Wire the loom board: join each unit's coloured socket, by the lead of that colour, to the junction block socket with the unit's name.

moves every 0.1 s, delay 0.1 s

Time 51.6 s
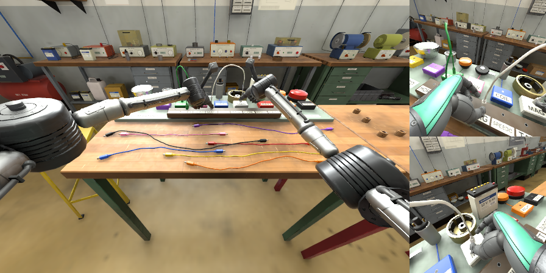C540 R553573408459570559580497560013t515527625i515567626m506543574r490540566l478539560e577561285 L508574390555572542560501420013t515473624i515433625m506457574r490460565l478461559e435538290 E500527

R507480485496494489500t500501500i500498500m500501500r500499500l501500500 L496486485498505512500t501489498i501510498m500500498r500500498l501500499
R509483481494493486500 L500488481498507516500t500499500i500501500m500500501r500500501l500500501e497481498
R512487474493493484500t500498500m500500501r500500501 L501489476498508517500t501492498i501508498m500500499r500500499l500500499
R514489468492492483500 L500489472497508518500t499505501i499496501m500500501r500500501l500500501
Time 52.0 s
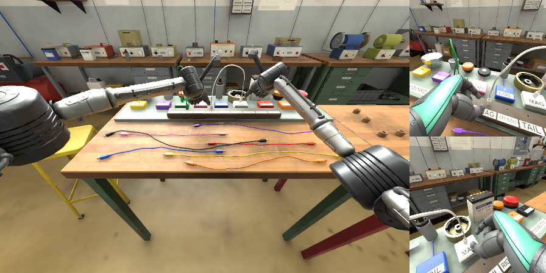C540 R557566402465578552575490565009t515530624i515564625m506544574r490540566l479539560e583559283 L506568383547580538554508417003t516466623i516439624m506457573r490460565l479461559e431532289 E500527

R516491464492492483500e529496487 L498490469497508518500
R517494462492492483500e530495485 L498491467497508518500
R518496461492492483500 L498492467497508518500
R517498461492492483500 L498493466497508518500
